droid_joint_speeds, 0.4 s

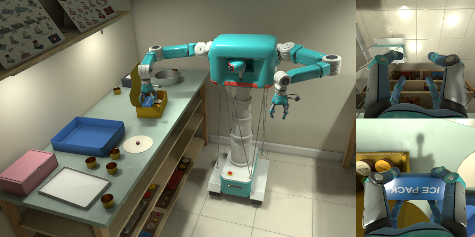R joints 27 86 -25 95 88 -90 49, 401 -543 151, 1 0 -100, 82 -57 0, 84, tips 0 -50 123, 48 0 123, 0 48 123, -46 0 123. L joints 75 67 -71 111 -88 86 104, 432 268 171, -1 0 -100, 72 69 0, 68, tips 0 41 123, 41 0 123, 0 -40 123, -40 0 123. Torso joints 459. Base. Camera 1983 308 1084, -79 -33 -52, -34 94 -8

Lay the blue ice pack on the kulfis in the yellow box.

[-0.66, 0.43, 0.24, 0.28, 0.28, 0.44, -0.06, 0.45, 0.000, 0.000, 0.000, 0.000, 0.000, 0.000, 0.000, 0.000, 0.000, 0.000, 0.000, 0.000, 0.00, 0.00, 0.00, 0.00, 0.00, 0.00, 0.00, 0.46, 0.000, 0.000, 0.000, 0.000, 0.000, 0.000, 0.000, 0.000, 0.000, 0.000, 0.000, 0.000, 0.000, 0.000, 0.000, 0.000]
